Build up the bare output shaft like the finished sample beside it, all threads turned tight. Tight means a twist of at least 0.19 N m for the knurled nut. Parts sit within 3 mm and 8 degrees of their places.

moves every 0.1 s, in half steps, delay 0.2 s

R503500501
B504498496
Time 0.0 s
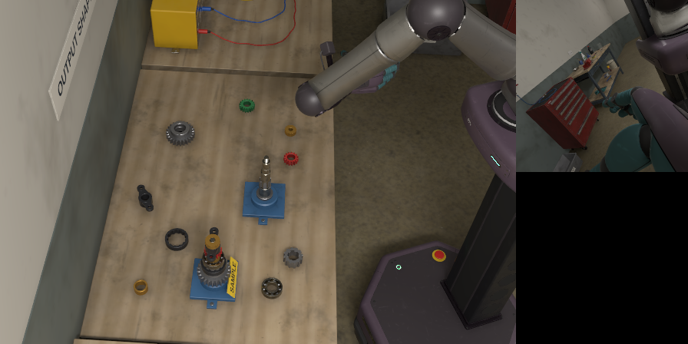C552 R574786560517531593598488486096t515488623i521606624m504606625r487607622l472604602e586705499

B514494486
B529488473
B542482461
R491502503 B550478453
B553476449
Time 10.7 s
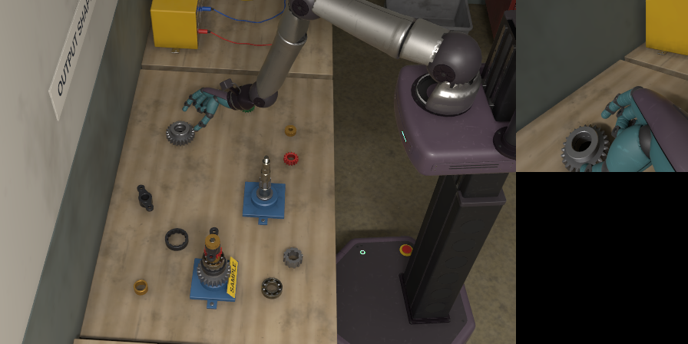C552 R461874585433566466455500589042t515507625i515585625m506544575r490540566l479539559e537758572

R475522487t500504500i500495500e490528476
R489510493t500504500i500495500e495516489
Ri500495500e499508498
Rt500503500i499500500
Rt500504500i500501500
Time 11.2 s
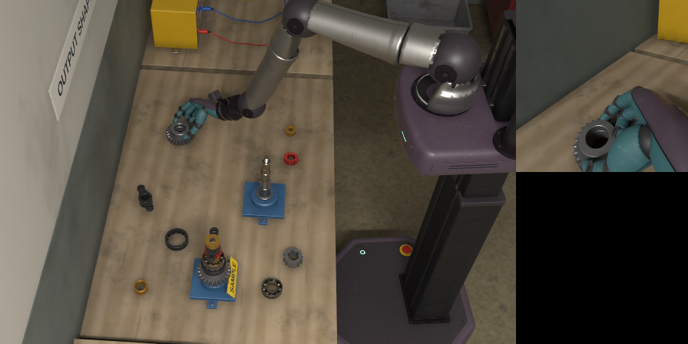C552 R457878583433566467455500589034t515513624i515579625m506544575r490540566l479539559e535764568

Rt500504500
Rt500499500i500499500
Rt501512498i501485498m500500498r500500499l500500499
Rt502526494i503472494m500500497r500500497l500500497
Rt503537489i504463489m500500497l501500497
Ri504465489m500500497r500500497
Rt503539488i505463488m500500497r500500497l501501498
Rt504539488m500500497l501501498
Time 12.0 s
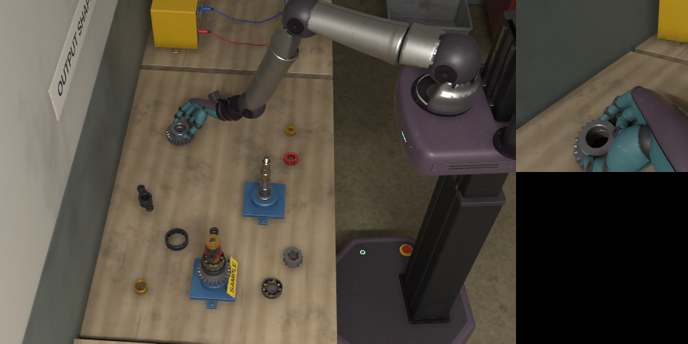C552 R456878583433566466455500589030t515516624i514577625m506544571r490540563l479539557e535764568

Rm500500497r500500497l500500498
R504488495m500500497l500500498
R510470489m500500497r500501497l500500498
R524446478
R540422463t506537488m500500497l500501498
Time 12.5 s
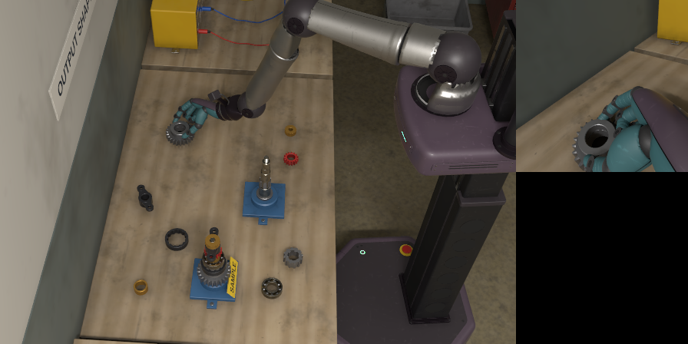C552 R457878583434567466455501589029t515517624i518577625m506544566r490540559l479540553e535762568

R559408444t509537488m500501498r500501499
R574402430
R581404423500498500500
R585406421t509537488m500500499r499501499l500501500
R587412417
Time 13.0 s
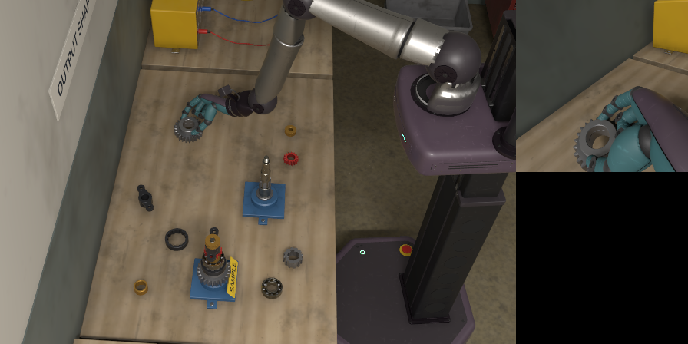C552 R467862573433567467455500590029t513517624i518577626m506545563r490541557l478541551e535742564

R587414417
R589416416
R587416417
R589416416
R590418417
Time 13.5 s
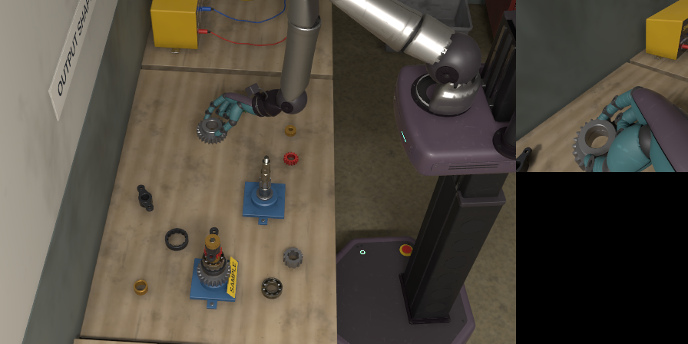C552 R484845556434567466455500589029t515517624i518577626m506545562r490542556l478542551e538724557

R590420415
R592428414
R590442415
R586462420500498500500t508538488r500501499
R574484430
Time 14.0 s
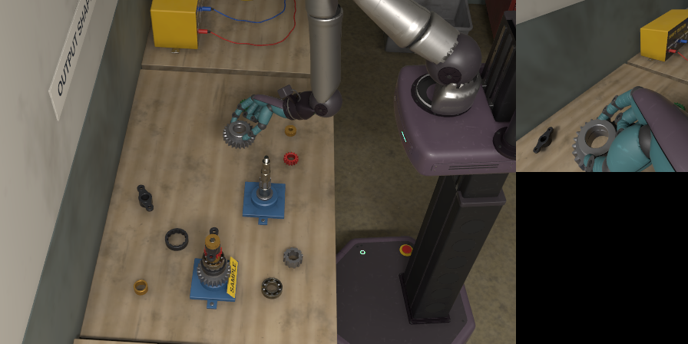C552 R503829538434567466455500589029t515517624i518577626m506545562r490542556l478542551e542711548

R556504446
R538512467
R521508484
hold
hold
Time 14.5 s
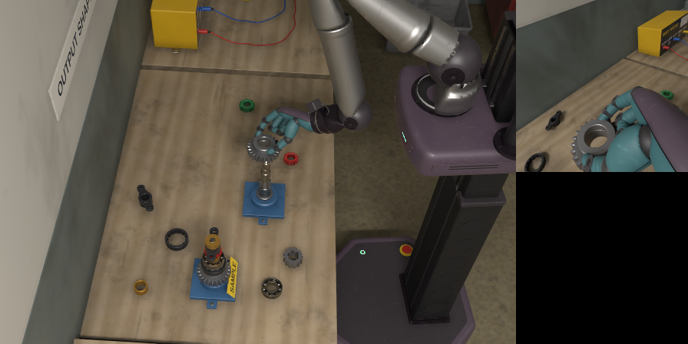C552 R515828526434567466454500589029t518517624i518577625m506545562r490543556l478542551e537716541

hold
hold
hold
hold
R502498503
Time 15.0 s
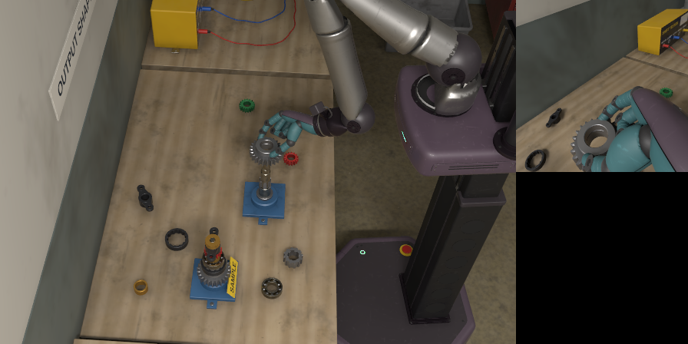C552 R516828525434567466454500589029t518517624i518577625m506545562r490543556l478542551e537716541

hold
hold
hold
hold
R504512502
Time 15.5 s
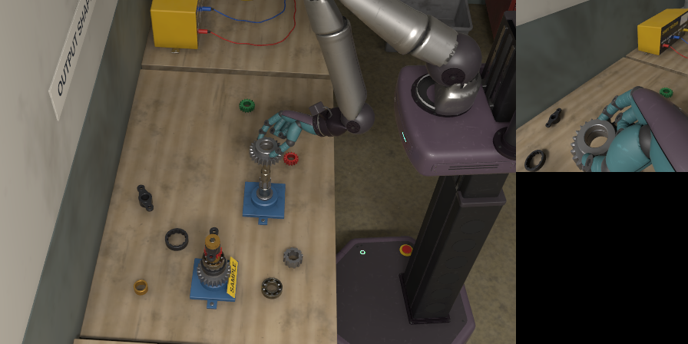C552 R516828525434567466454500589029t518517624i518577625m506545562r490543556l478542551e537716541

R505530504
R505554504t504538488
R505572504
R504588502
R504600500
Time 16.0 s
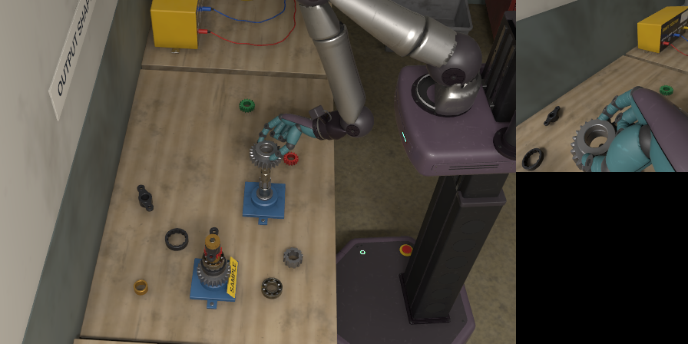C552 R516834526434567466454500589029t518517624i518577625m506545562r490543556l478542551e532726541

R504602500
R504596500
R504578502
R504562502
R504548502e495550489
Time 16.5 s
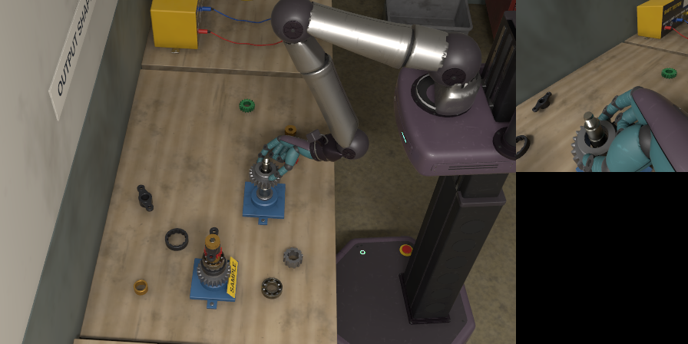C552 R516855526434567466454500589029t517517624i518577625m506545562r490543556l478542551e526749540

R504542502
R503538501
R503536501
R501524502
hold
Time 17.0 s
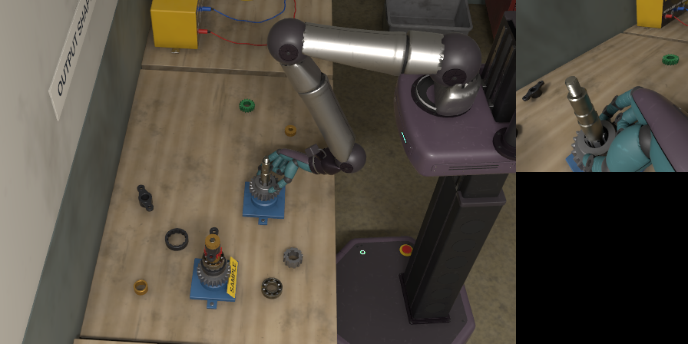C552 R516867526434567466454500589029t517517624i518577625m506545562r490543556l478542551e525759538

R504500502
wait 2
R503500501t502520496i500481496
Rt499500500i499500500
Rt500498500i500502500
Rt500496500i501504500
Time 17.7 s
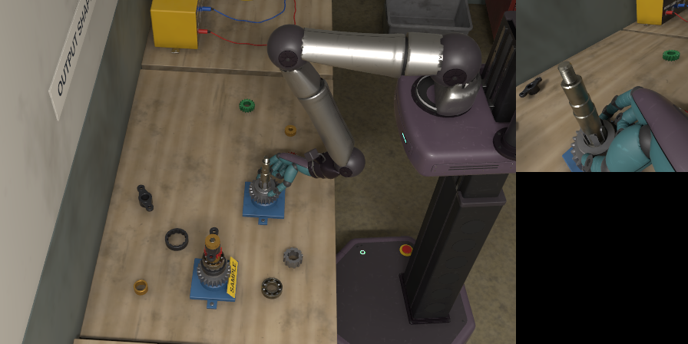C552 R516868526434567466454500589031t518516625i518578626m506545562r490543556l478542551e526761538

Rt499489499i500510500m500499503r500499502l500499501
R501496502t498489500i498513500m500499507r500497503l501498505
R508484505502498499500t498494500i497512500m500499508r500498506l500499503
R518470510502496499500t498499500i497502499m500500506r500499504l501498503
R544460513502494496500i499496500m500500505l501498503
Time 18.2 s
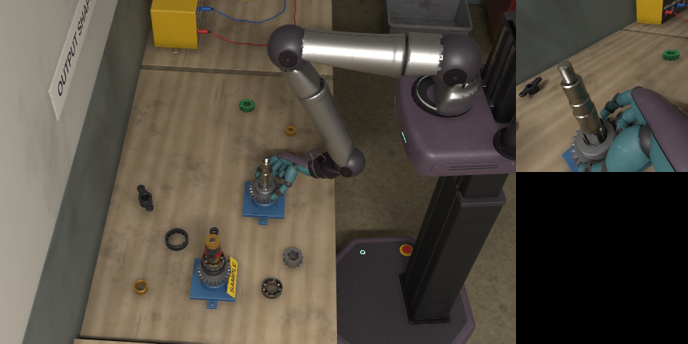C552 R516868526434567466454500589049t517504624i516593626m506543569r490540559l478540554e526760538

R566458508505492492500t499501500i500495500r500500502
R579468479506488491500r500500502
R580482443510484489500r500500502l500500502
R567494411510478489500r500500502
R553502393510472486500r500500502
